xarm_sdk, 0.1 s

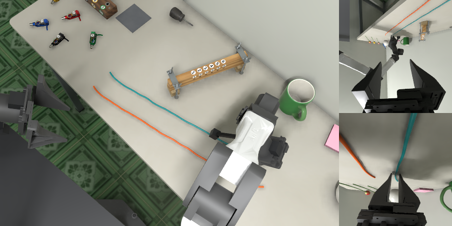R 533 -316 14, 11 -57 -82, 98 18 1, 19. L 244 87 240, 59 -70 -40, 75 66 -7, 75. Camera 177 -268 941, 31 24 -92, 62 -79 0
right.set_servo_cartesian([532.8, -316.1, 13.6, 179.3, 35.3, 99.7])
right.set_gripper_position(217)
left.set_servo_cartesian([244.3, 86.8, 240.0, -170.8, 65.9, 139.8])
left.set_gripper_position(850)

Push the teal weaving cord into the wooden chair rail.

right.set_servo_cartesian([531.1, -316.6, 13.5, 179.9, 35.5, 100.3])
right.set_gripper_position(0)
left.set_servo_cartesian([244.4, 86.7, 240.0, -170.8, 65.9, 139.8])
